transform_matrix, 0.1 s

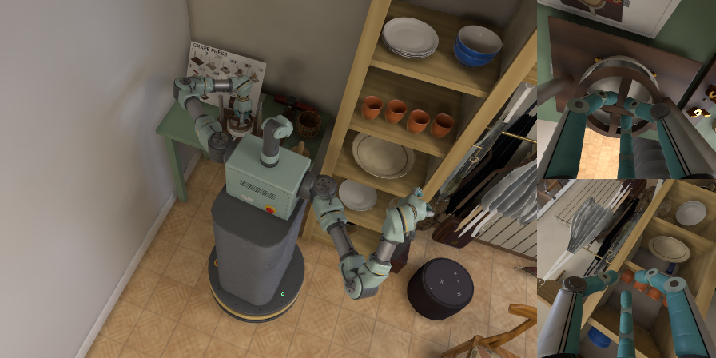R 86 -540 511, 78 -27 -56, 26 96 -11, 30, tips 0 -23 147, 20 11 147, -20 11 147. L 455 331 95, 0 0 -100, 77 -64 0, 16, tips 0 3 146, 19 -11 146, -19 -12 146. Base. Camera -810 -315 1713, 51 19 -84, 43 -90 6
right matrix: -0.566 0.255 0.784 0.086 0.056 0.960 -0.273 -0.540 -0.823 -0.110 -0.558 0.511; gripper: 0.030; thumb: 0.000 -0.023 0.147; index: 0.020 0.011 0.147; middle: -0.020 0.011 0.147
left matrix: 0.639 0.770 0.003 0.455 0.770 -0.639 -0.002 0.331 0.000 0.003 -1.000 0.095; gripper: 0.016; thumb: 0.000 0.003 0.146; index: 0.019 -0.011 0.146; middle: -0.019 -0.012 0.146
base: 0.000 0.000 0.000

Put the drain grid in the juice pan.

right matrix: -0.566 0.255 0.784 0.086 0.056 0.961 -0.272 -0.540 -0.823 -0.110 -0.558 0.511; index: 0.020 0.012 0.147; middle: -0.020 0.012 0.147
left matrix: 0.639 0.769 0.004 0.455 0.769 -0.639 0.000 0.331 0.002 0.003 -1.000 0.095; gripper: 0.001; thumb: 0.000 -0.007 0.140; index: 0.003 0.000 0.137; middle: -0.005 -0.003 0.139
